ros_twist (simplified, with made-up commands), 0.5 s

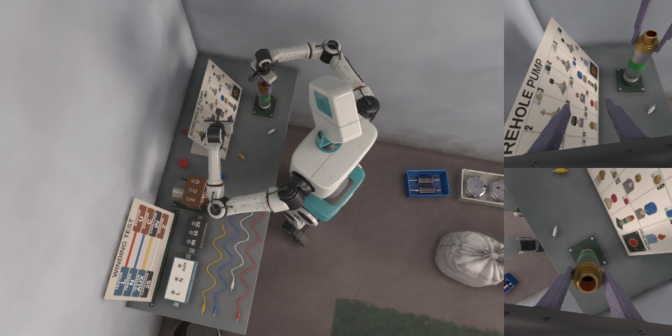R 513 -127 212, 0 0 -100, 99 -12 0, 60. L 549 130 233, 40 -49 -78, -77 -63 0, 70. Base. Camera -99 541 1912, 22 -18 -96, -75 -66 -4

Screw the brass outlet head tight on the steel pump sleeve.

right_twist: {linear: {x: 0.000, y: 0.000, z: 0.002}, angular: {x: 0.00, y: 0.00, z: 0.00}}
right_gripper: {position: 0.076}
left_twist: {linear: {x: 0.000, y: 0.000, z: 0.000}, angular: {x: 0.00, y: 0.00, z: 0.00}}
left_gripper: {position: 0.070}
cmd_vel: {linear: {x: 0.000, y: 0.000}, angular: {z: 0.000}}
